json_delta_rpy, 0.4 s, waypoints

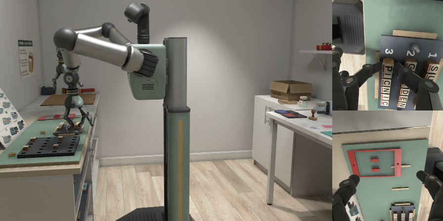R 511 -411 202, -1 -1 -100, -100 -1 1, 100, tips 0 -59 145, 23 101 130, 0 58 147, -23 102 129. L 407 35 64, -5 1 -100, 100 0 -5, 13, tips 0 17 144, 23 -81 144, 0 -14 146, -23 -78 145. Base. Camera 216 1772 454, -15 -97 -19, -99 16 0

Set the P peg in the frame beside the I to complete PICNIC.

{"right": {"position": {"x": 0.0, "y": -0.1, "z": -0.1}, "thumb": {"thumb_x": 0.0, "thumb_y": -0.3, "thumb_z": -0.1}, "index": {"index_x": 0.0, "index_y": 2.0, "index_z": -1.2}, "middle": {"middle_x": 0.0, "middle_y": 0.4, "middle_z": 0.2}, "ring": {"ring_x": 0.0, "ring_y": 0.1, "ring_z": -0.1}}, "left": {"position": {"x": 0.1, "y": 0.1, "z": -7.9}, "grip": 0.00, "thumb": {"thumb_x": 0.0, "thumb_y": -14.8, "thumb_z": -6.4}, "index": {"index_x": 0.0, "index_y": 0.3, "index_z": 0.2}, "middle": {"middle_x": 0.0, "middle_y": 22.6, "middle_z": -10.3}, "ring": {"ring_x": 0.0, "ring_y": 0.2, "ring_z": 0.1}}, "base": {"forward": 0.0, "left": -0.1, "turn_left": 0.0}}
